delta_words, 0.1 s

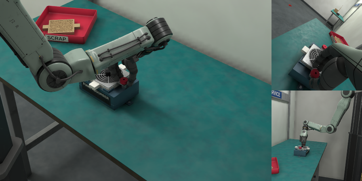R -32 893 1160, 0 100 0, -76 0 65, 32, tips 19 31 149, 31 81 149, 8 82 150, -13 49 80. Base. Camera 992, 1 63 78, 100 -1 0

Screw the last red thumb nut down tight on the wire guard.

R right 0 cw 1 close 4t501504499i500498500m500497500r500500500 B500500500
